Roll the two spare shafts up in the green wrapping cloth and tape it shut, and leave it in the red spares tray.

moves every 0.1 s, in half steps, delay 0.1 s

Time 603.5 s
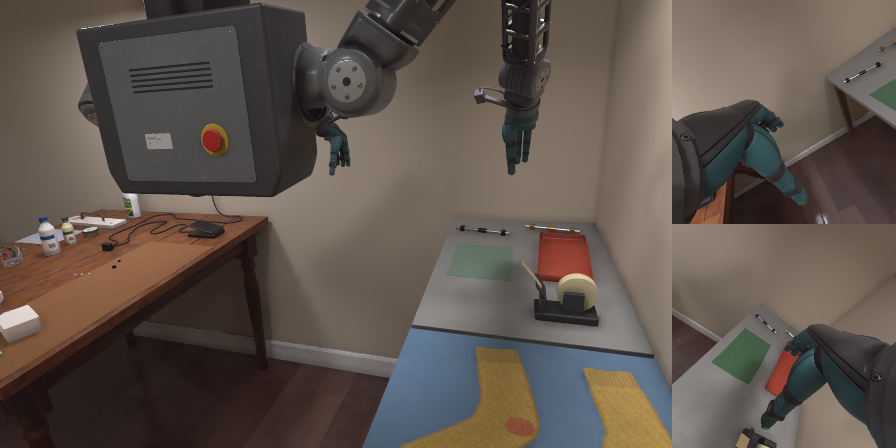C519 R593559506499600500535500594096t515488623i521606624m504606625r487607622e560445428 L497567577501600500464500407096t515512623i521394624m504394625r487393622e405557543

hold
Lm500502500
Li498500500m500519499r500511501
Li496500500m500544485r500542494
Li495500500m502554462r502563467
Lm502539457r503549448
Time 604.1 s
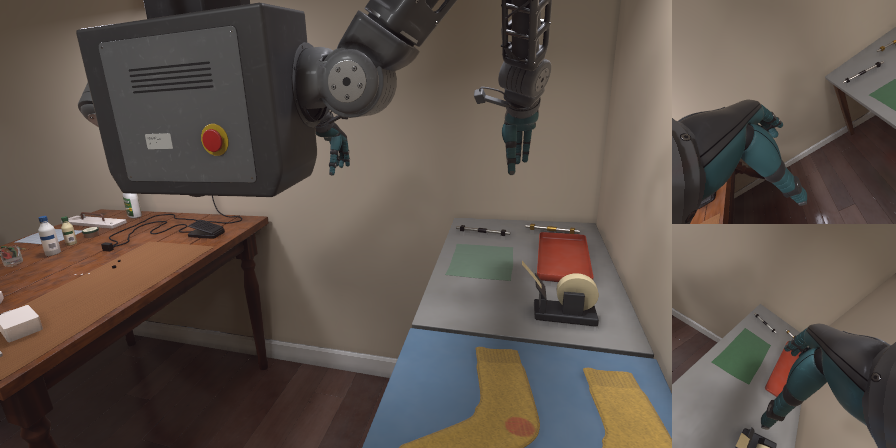C519 R593559506499600500535500594096t515488623i521606624m504606625r487607622e560445428 L497567577501600500464500407091t515512623i519395624m504418622r487412622e405557543

Li498500500m502516471r502521457
Lr501502478
Lm500501494
Lm500500495r500499497
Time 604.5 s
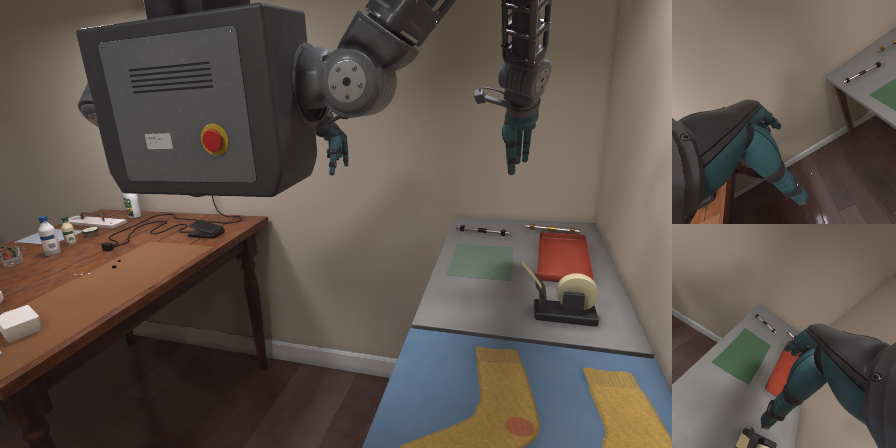C519 R593559506499600500535500594096t515488623i521606624m504606625r487607622e560445428 L497567577501600500464500407072t515512623i515395624m506457579r490460569e405557543

Rm500498500
Ri498500500m500481499r500489501
Ri496500500m500456485r500458494
Ri495500500m502446462r502437467
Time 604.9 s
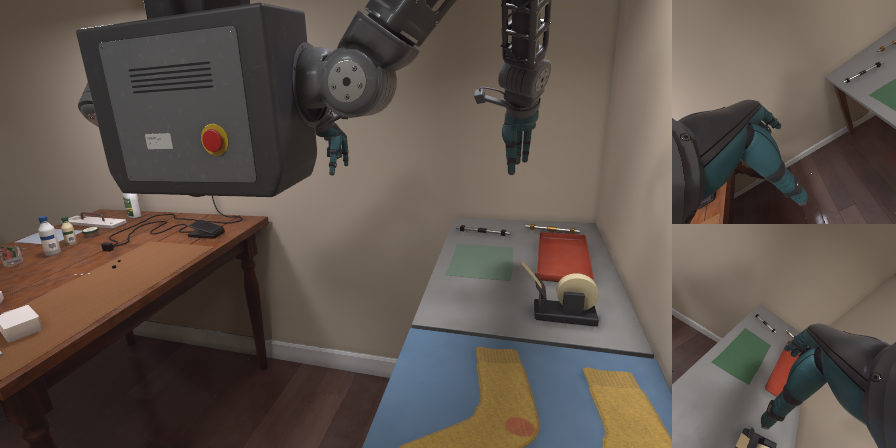C519 R593559506499600500535500594096t515488623i521606624m504604625r487606622e560445428 L497567577501600500464500407072t515512623i515394624m506457574r490459566e405557543

Rm502461457r503451448
Ri498500500m502484471r502480459
Rr501497481
Rm500499494r500499493
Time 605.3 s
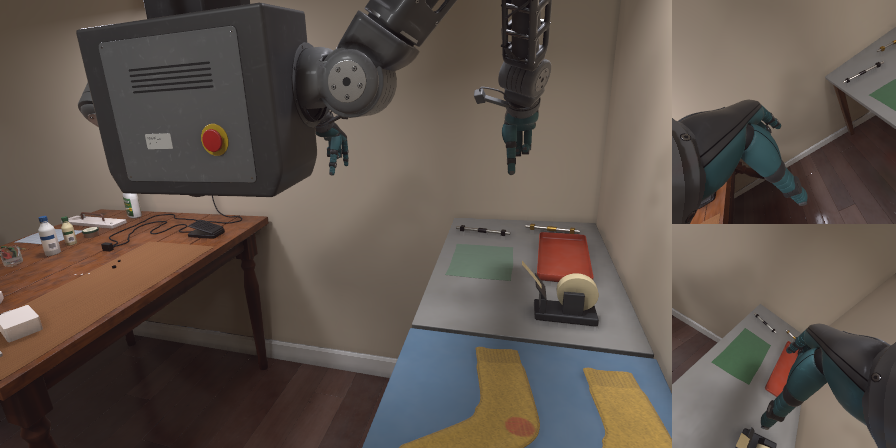C519 R593559506499600500535500594071t515488623i516604624m506544581r490540574e560445428 L497567577501600500464500407072t515512623i515394624m506457574r490459566e405557543

Rm500500495r500501495
R500504500 L500504500
R500516500e500516500 L500516500e500516500
R500534500e500534500 L500534500e500534500
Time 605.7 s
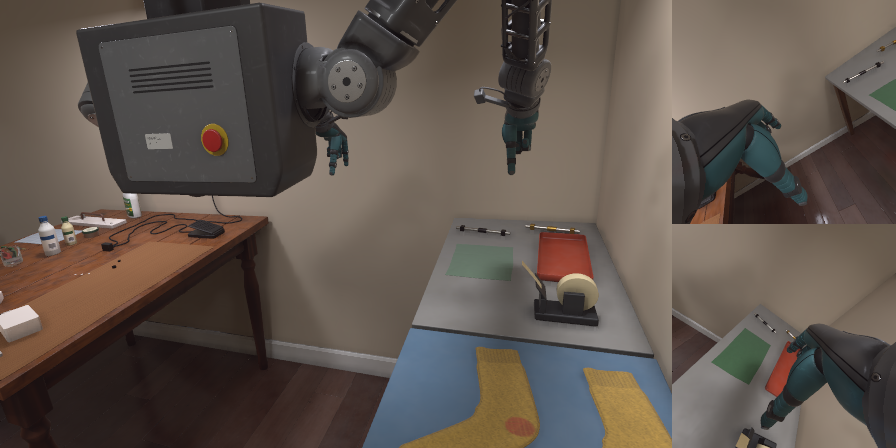C519 R593559506499600500535500594072t515488623i515606624m506544574r490540566e560445428 L497567577501600500464500407072t515512623i515394624m506457574r490459566e405557543

R498548499e502546501 L498548499e498546499
R500552500e505548503 L500552500e497546498
R500550500e505546503 L500550500e498546499
R500546500e502544501 L500546500e500544500
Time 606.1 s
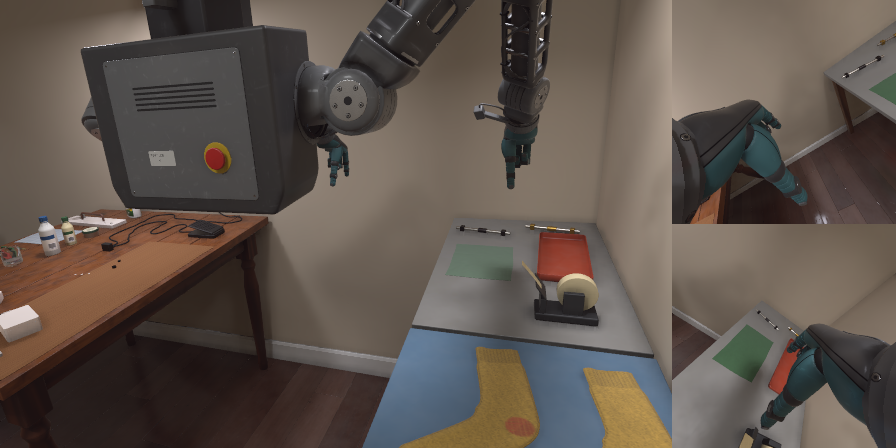C519 R593568506499600500535500594072t515488623i515606624m506544574r490541566e561453429 L497576577501600500464500407072t515512623i515394624m506457574r490459566e404565542

R500542500e500542500 L500542500e500544500
R500542500e500542500 L500542500e500542500
R500540500e498540499 L500540500e502542501
R500534500e495538497 L500534500e503540502
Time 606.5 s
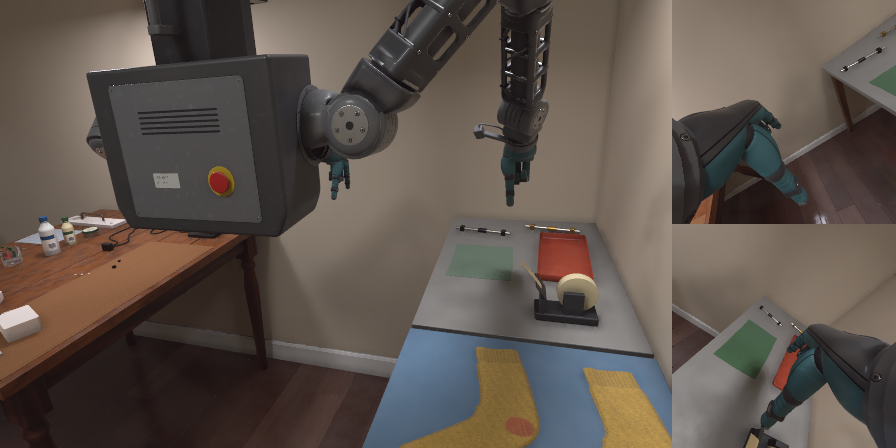C519 R593577506499600500535500594072t515488623i515606624m506544574r490541566e561463429 L497586577501600500464500407072t515512623i515394624m506457574r490459566e404574542

R500522500e492530495 L500520500e505530503
R500508500
hold
hold
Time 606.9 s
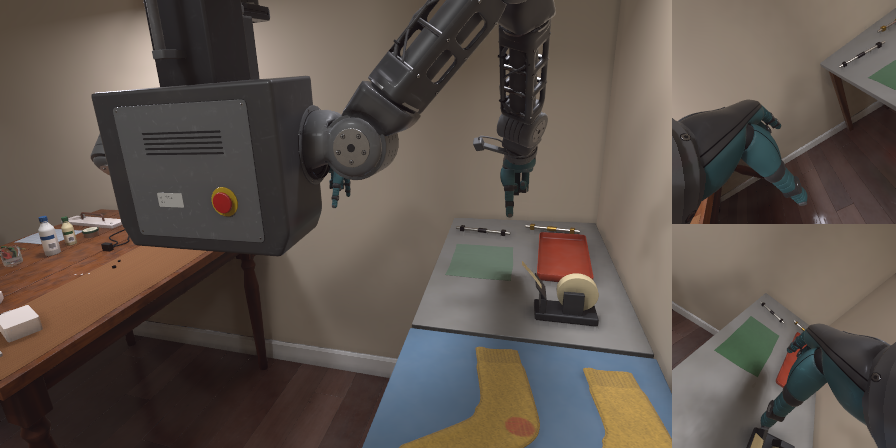C519 R593582506499600500535500594072t515488623i515606624m506544574r490541566e560469428 L497591577501600500464500407072t515512623i515394624m506457574r490459566e405581543

hold
L500502500
L482502503498500499500t500490502i500510502
L444504507493502496500t500488502i500511502
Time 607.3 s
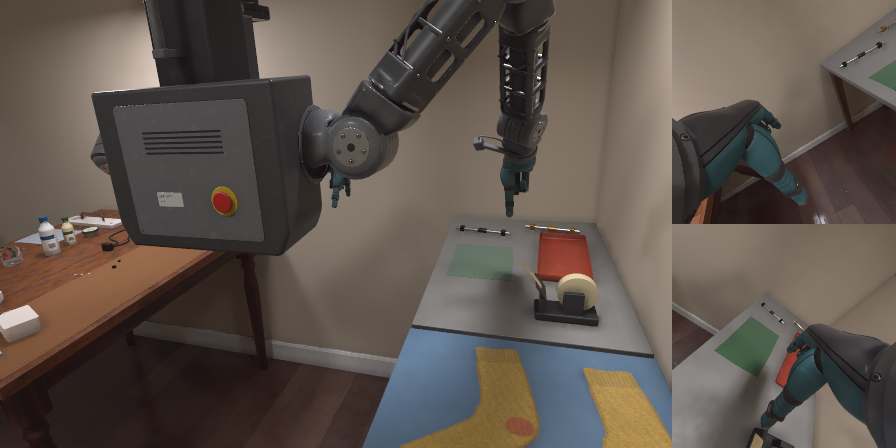C519 R593582506499600500535500594072t515488623i515606624m506544574r490541566e560469428 L496590577501600500464500407071t515512623i515395624m506457574r490459566e405580543

L410508511490502494500t500487501i500513500
L398510511488502492500t500491497i500511493
L400508512487502494500t500491491i500511487
L401506513487504494500t500489485i501511484e405506485
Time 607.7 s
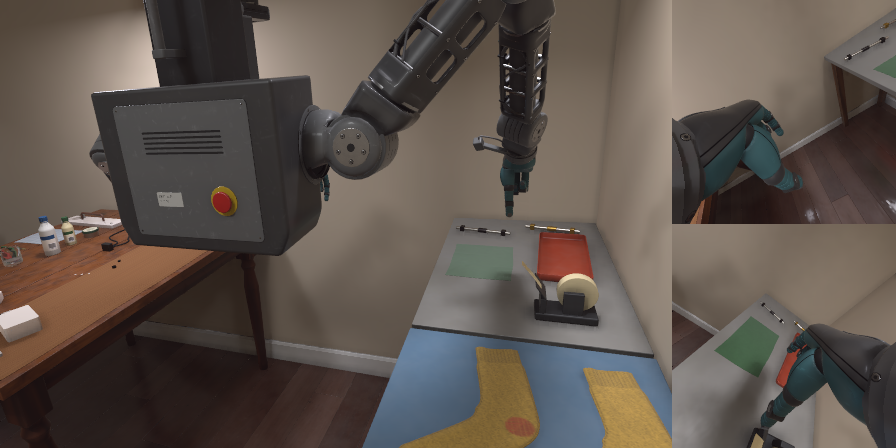C519 R593582506499600500535500594072t515488623i515606624m506544574r490541566e560469428 L481592579505600494463496407047t515497624i515412624m506457574r490459566e390584541

L400506512488504492500t500491485i501510489e404500479
L400508512490502494500t501489490i501510495
L401508510489502495500t501492497i500501500
L403508511487502494500t501490497i501506497m500500498r500500498
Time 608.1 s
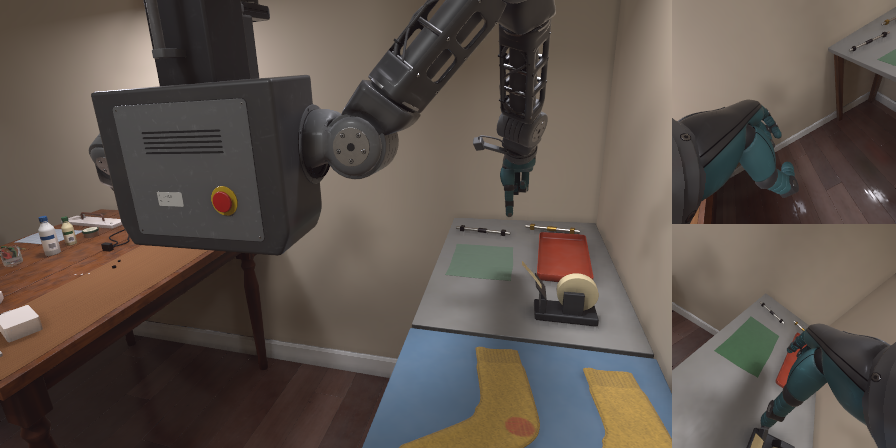C519 R593582506499600500535500594072t515488623i515606624m506544574r490541566e560469428 L458593581510598484461490409024t516481607i517428608m506457574r490459566e370585536

L401506513487502494500t500497500i500504500m500500501r500501500
L400508512487502494500m500500501
L418506509490502494500t500501500i500501501r500500501
L459502505495502497500t501497498i501505498m500500499r500499499
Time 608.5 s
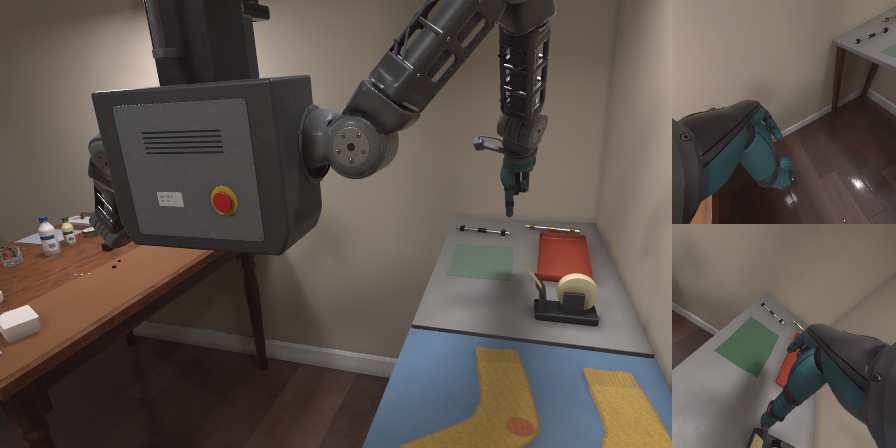C519 R593582506499600500535500594072t515488623i515606624m506544574r490541566e560469428 L437595583515596476459484410018t516477607i517431608m506457574r490460566e352583529

L490500501t501488496i502512495m500500497r500500497
Lt500499500i500501500m500499500r501500500
Li499495502m500500501r500500501
Lt500505502m500500502
